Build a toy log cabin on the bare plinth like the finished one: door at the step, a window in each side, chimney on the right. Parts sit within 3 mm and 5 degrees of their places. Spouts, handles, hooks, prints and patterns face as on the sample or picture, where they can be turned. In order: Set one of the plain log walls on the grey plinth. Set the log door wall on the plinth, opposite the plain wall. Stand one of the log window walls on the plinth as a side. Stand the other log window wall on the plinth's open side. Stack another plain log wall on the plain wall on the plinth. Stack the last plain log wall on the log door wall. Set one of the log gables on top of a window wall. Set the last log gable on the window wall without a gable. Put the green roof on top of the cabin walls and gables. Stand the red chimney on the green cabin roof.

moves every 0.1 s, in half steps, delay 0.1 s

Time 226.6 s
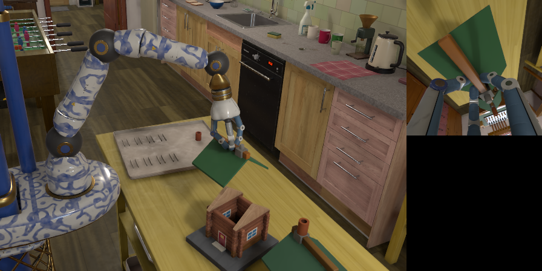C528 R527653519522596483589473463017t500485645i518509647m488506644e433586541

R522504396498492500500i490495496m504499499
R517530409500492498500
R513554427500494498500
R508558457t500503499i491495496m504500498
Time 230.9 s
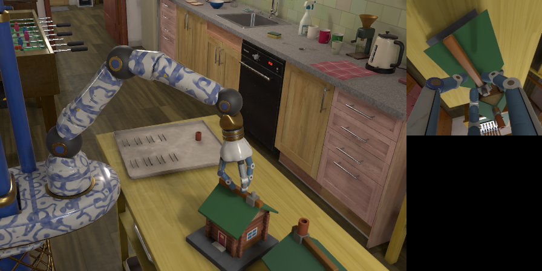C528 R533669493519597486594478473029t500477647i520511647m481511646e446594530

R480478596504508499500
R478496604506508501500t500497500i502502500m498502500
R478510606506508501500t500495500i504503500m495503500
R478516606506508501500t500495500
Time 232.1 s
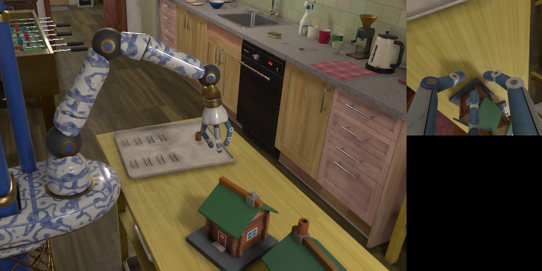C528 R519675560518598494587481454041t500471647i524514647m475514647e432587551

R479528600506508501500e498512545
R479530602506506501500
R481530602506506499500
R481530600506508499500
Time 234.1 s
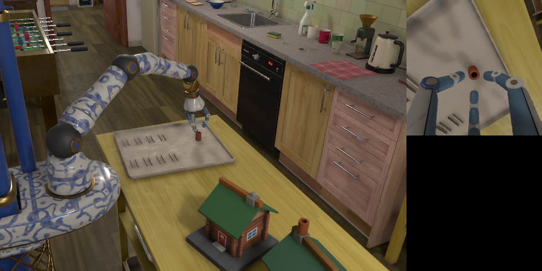C528 R501706654517598505573491432041t500471647i524514647m475514647e435621596

hold
hold
R502514500
R504528501
R506534501
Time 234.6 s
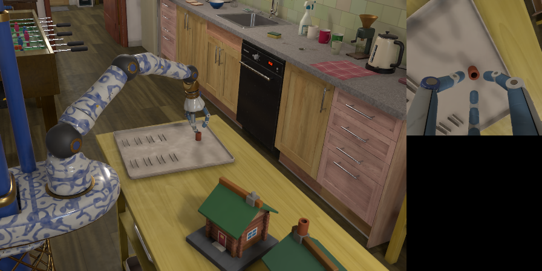C528 R501707654517598505573491432041t500471647i524514647m475514647e435621596

R504534501
R502530500
R502526498500502500500
R502516498
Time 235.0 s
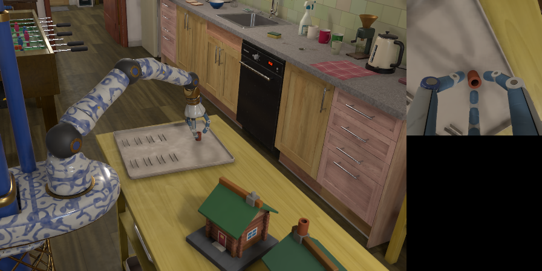C528 R502714655516598505573491432041t500471647i524514647m475514647e436625598

hold
hold
Rt500503500i497498499m503499500
Rt500508500i492495499m507496500
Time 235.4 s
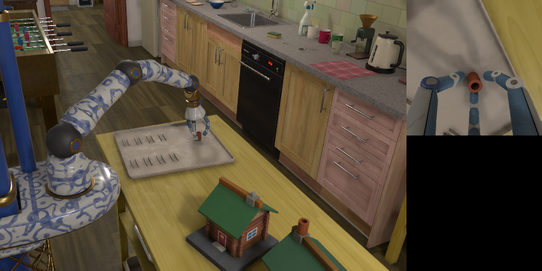C528 R502717654516599505573491432041t500471647i524514647m475514647e437626598

Rt500505500i497498499m504498500
Rt500504499i494496498m506497498
Rt500502500i499499500m502499500
Rt500504500i497498501m504498500
Ri498499501
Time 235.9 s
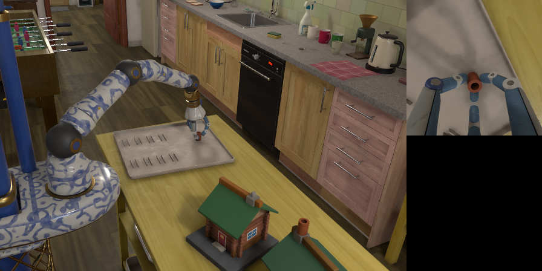C528 R502717654516599505573491432027t500478646i518510646m481511646e437626598

Rt500504500i497498500m504498500
Rt500502499i497499499m503498499
Rt500505498i493496497m507496497
R500496500t500507497i490495495m509495495
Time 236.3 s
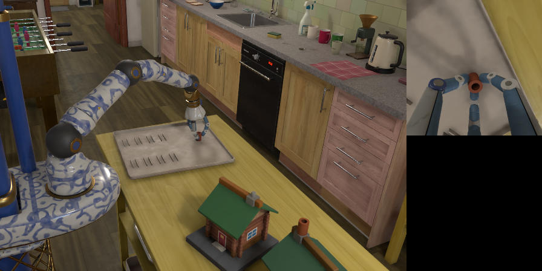C528 R502717654516599505573491432023t500481646i517509647m483510647e437626598

R501480494
R504462484t500507497m509495496
R509454453500502500500
R516456422500504500500
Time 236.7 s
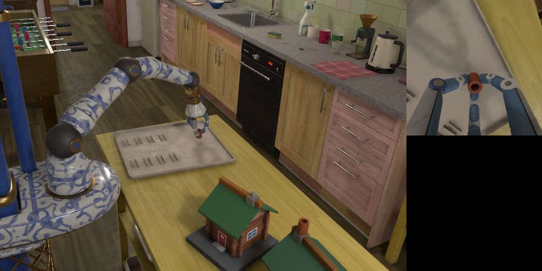C528 R503711652517598505572491432020t500482646i516509646m484509646e436623597

R521458406500506500500
R522460402498506502500
R522462403498506502500
R523464401500506500500
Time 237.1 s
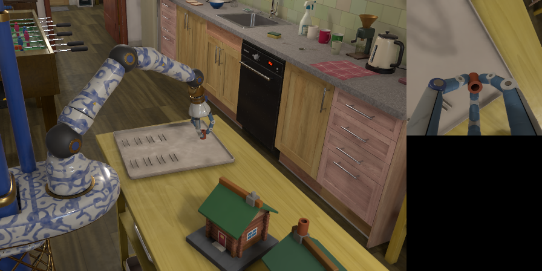C528 R507702631517598505570491429020t500482646i516509646m484509646e435609587

R523464401500506500500
R523464401498506502500
R523464401498506502500
R523464401500506500500
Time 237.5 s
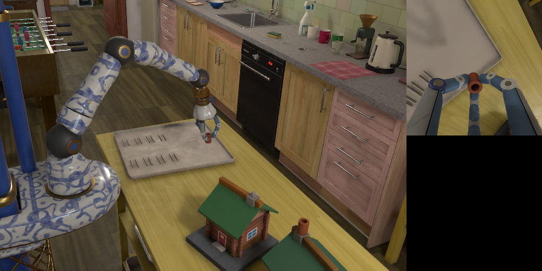C528 R512694609517598504566491426020t500482646i516509646m484509646e435599575

R523464401500506500500
R523466401498506502500
R523466401498506502500
R525466401500506500500m509494495
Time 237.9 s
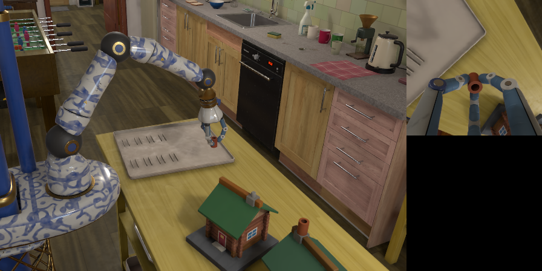C528 R517686587517599503563492423020t500482646i516509646m484509646e435593565

R525466401500506500500
R523466401498506500500
R523466401498506500500
R523466401500506500500
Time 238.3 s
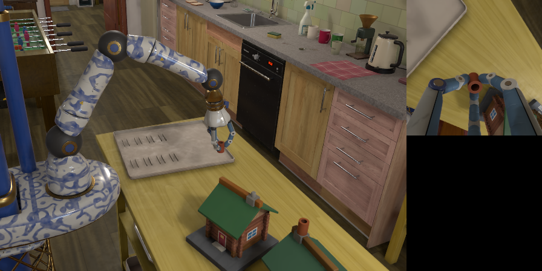C528 R523679565517598502559491420020t500482646i516509646m484509646e435590555

R525468401500506500500
R525468401498506500500
R523468401498506500500
R523468401500506500500
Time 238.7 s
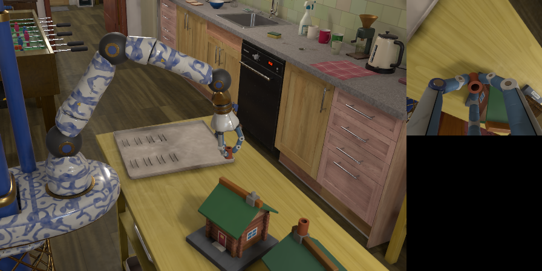C528 R528671543518598501556491417020t500482646i516509646m484509646e437589548

R523470399500506500500
R525470399500506500500
R525470399500508500500
R523472399498508500500
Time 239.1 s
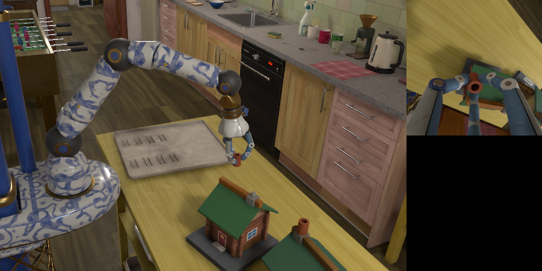C528 R533665520517599501552492415020t500482646i516509646m484509646e443591540

R523474399498506500500
R523476399500506500500
R525482399500506500500
R524490405498506498500
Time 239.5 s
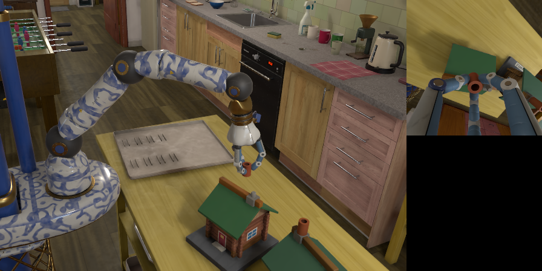C528 R538659498517599500547492412020t500482646i516509646m484509646e451597530

R516504428
R510516455500502500500t500507497i492496497
R505512479
hold
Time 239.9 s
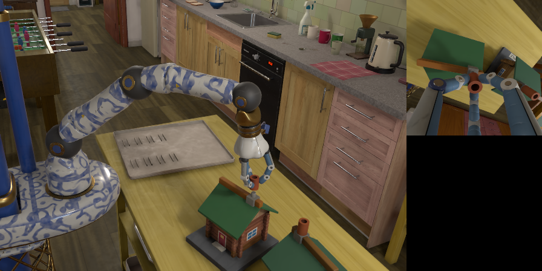C528 R541661484517599500545492411020t500482646i516509646m484509646e457605521

R500500500
hold
R500502500
R502508502498500502500
